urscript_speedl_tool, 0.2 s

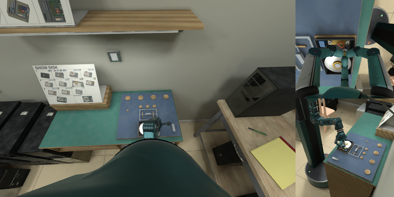R 45 763 265, 0 100 0, -47 0 -88, 8, tips 0 -13 136, 10 6 136, -10 6 136. Base. Head 7 54. Camera 1673, 0 81 59, 100 0 0

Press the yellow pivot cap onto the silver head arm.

speedl(in_tool([0.000, 0.000, 0.000, 0.00, 0.00, 0.00]), a=5)
rq_move(249)
set_thumb([0.000, 0.000, 0.000])
set_index([0.000, 0.000, 0.000])
set_middle([0.000, 0.000, 0.000])
set_base([0.000, 0.000, 0.00])
set_head([0.00, 0.00])
